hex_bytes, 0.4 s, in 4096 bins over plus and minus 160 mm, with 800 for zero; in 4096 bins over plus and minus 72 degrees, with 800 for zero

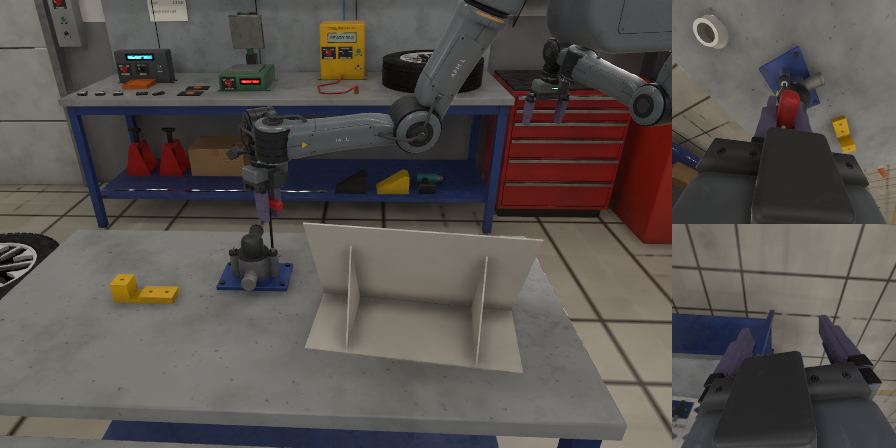R 626 453 1524, -3 100 9, 98 1 17, 94. L -163 515 1037, 0 100 0, -66 0 -75, 22. Base. Camera 1554, -1 47 89, 100 2 0

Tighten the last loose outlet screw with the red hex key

8008008008008008000007F97FB7FA8097FF2BBFFF800800800
